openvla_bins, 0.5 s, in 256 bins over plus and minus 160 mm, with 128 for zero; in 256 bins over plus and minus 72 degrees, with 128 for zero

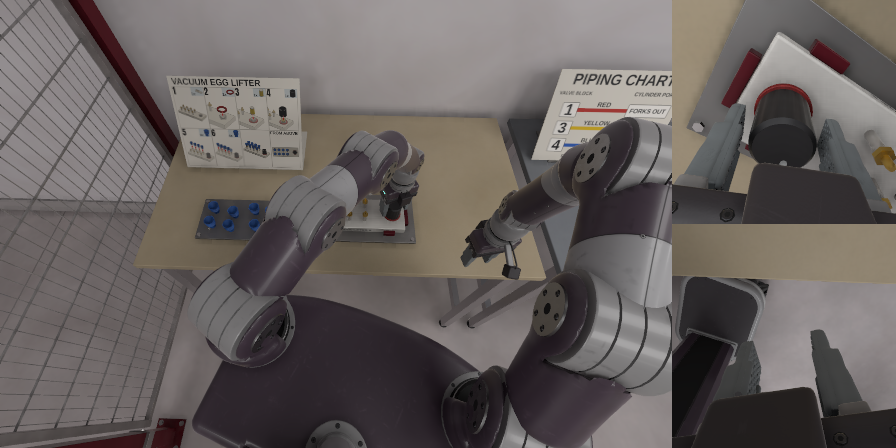R 348 85 779, 0 49 87, 98 -17 9, 44. L 179 -51 973, 0 50 87, -94 29 -17, 62. Base. Camera 893, 0 -49 -87

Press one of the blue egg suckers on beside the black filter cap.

128 128 128 128 128 128 119 123 111 95 127 124 123 168 128 128 128
